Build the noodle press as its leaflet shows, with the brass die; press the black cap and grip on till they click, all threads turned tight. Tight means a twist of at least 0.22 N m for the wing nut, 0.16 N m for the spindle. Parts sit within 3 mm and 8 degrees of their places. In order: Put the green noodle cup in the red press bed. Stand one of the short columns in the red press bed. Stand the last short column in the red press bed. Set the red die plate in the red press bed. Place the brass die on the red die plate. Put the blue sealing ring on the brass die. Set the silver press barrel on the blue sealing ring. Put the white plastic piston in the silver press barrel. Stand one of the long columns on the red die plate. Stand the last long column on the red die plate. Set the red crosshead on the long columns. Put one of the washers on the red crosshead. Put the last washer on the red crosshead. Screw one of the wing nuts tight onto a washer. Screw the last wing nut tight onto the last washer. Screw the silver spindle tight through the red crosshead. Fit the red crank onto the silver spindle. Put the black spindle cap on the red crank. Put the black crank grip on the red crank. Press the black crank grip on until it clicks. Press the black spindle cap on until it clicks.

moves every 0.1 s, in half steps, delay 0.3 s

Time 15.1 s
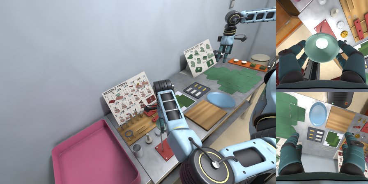C537 R624609457500600500436500423112t519434631i519566631m481566631r481434631e696561432 L514639361501600500501500600075t519545631i519454631m481454631r481545631e525591285

L523600521
L513618513
L507626504
L504626499e489536515
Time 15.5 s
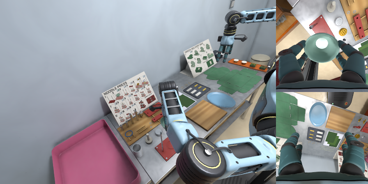C537 R624609457500600500436500423112t519434631i519566631m481566631r481434631e696562432 L518649366501600500501500600075t519545631i519454631m481454631r481545631e523592290

L501622498
L501620498
L501616496
L501606498
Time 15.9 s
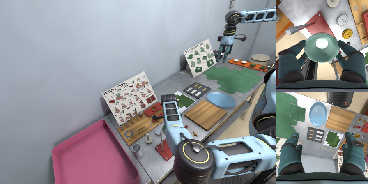C537 R624609457500600500436500423112t519434631i519566631m481566631r481434631e696561432 L519670367501600500501500600075t519545631i519454631m481454631r481545631e521598292

L501584496
L501556496
L501530496
L500514498
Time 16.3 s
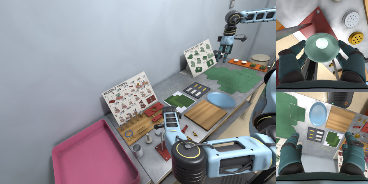C537 R624609457500600500436500423112t519434631i519566631m481566631r481434631e696561432 L519688367501600500501500600075t519545631i519454631m481454631r481545631e520605296

Li501527497m501527497r501473497
L500502500i501527497m501527497r501473497
Li501527497m501527497r501473497
Li501527498m501527498r501473497
